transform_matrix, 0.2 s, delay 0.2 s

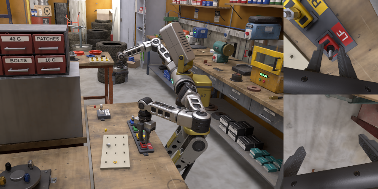R 478 -355 132, 0 0 -100, 75 66 0, 110. L 285 368 56, 0 0 -100, -78 62 0, 29. Base. Camera 307 1503 757, 0 -93 -36, -100 -1 4
right matrix: -0.662 0.749 0.002 0.478 0.749 0.662 0.002 -0.355 0.000 0.003 -1.000 0.132; gripper: 0.110
left matrix: -0.622 -0.783 -0.002 0.285 -0.783 0.622 0.002 0.368 -0.001 0.003 -1.000 0.056; gripper: 0.029
base: 0.000 0.000 0.000

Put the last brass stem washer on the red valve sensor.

left matrix: -0.622 -0.783 -0.001 0.294 -0.783 0.622 0.003 0.377 -0.002 0.002 -1.000 0.109
